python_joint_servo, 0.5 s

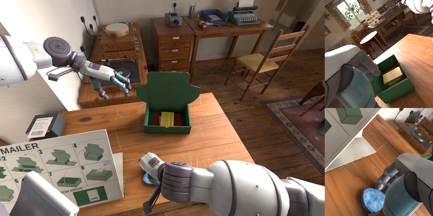R joints 80 23 -103 132 22 -67 52, 332 170 801, 0 1 -100, 43 90 1, 51, tips 21 17 154, 30 89 155, 6 88 155. L joints 114 100 -104 115 -47 48 110, 502 447 995, 12 -23 -97, -46 85 -26, 82, tips 22 -6 153, 30 -109 155, 6 -109 155. Torso joints 478. Base. Head 29 48. Camera 185 37 1437, 58 32 -75, 48 -88 0
right.servo_j([1.394, 0.405, -1.791, 2.297, 0.380, -1.174, 0.903])
right.gripper.move(0.051)
right.move_thumb(0.021, 0.017, 0.154)
right.move_index(0.030, 0.089, 0.155)
right.move_middle(0.006, 0.088, 0.155)
left.servo_j([1.991, 1.737, -1.814, 2.002, -0.814, 0.846, 1.924])
left.gripper.move(0.082)
left.move_thumb(0.022, -0.006, 0.153)
left.move_index(0.030, -0.109, 0.155)
left.move_middle(0.006, -0.109, 0.155)
torso.move(0.478)
base.move(0.000, 0.000, 0.000)
head.move(0.498, 0.846)

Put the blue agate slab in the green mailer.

right.servo_j([1.390, 0.409, -1.791, 2.300, 0.364, -1.169, 0.905])
right.gripper.move(0.034)
right.move_thumb(0.023, 0.042, 0.149)
right.move_index(0.030, 0.073, 0.151)
right.move_middle(0.006, 0.079, 0.152)
left.move_thumb(0.022, -0.007, 0.153)
left.move_index(0.030, -0.109, 0.154)
left.move_middle(0.006, -0.108, 0.155)
head.move(0.496, 0.844)
